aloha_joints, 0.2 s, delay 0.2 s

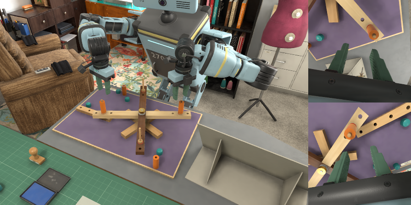R joints 133 11 -96 74 -74 92 64, 551 -30 196, 1 -1 -100, -3 -100 1, 41. L joints 129 61 -79 121 108 -105 -47, 400 277 216, 0 -1 -100, -94 35 0, 41. Torso joints 415. Base. Camera 1098 658 798, -63 -47 -62, -60 80 1
[2.246, 1.060, -1.382, 2.115, 1.880, -1.834, -0.820, 0.38, 2.323, 0.192, -1.676, 1.283, -1.287, 1.612, 1.112, 0.37, 0.415, 0.000, 0.000, 0.000]

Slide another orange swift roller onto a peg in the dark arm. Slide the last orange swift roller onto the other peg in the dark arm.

[2.269, 0.895, -1.473, 1.668, 1.756, -1.840, -1.015, 0.38, 2.360, 0.446, -1.680, 1.849, -1.278, 1.526, 1.369, 0.37, 0.411, 0.000, 0.000, 0.000]
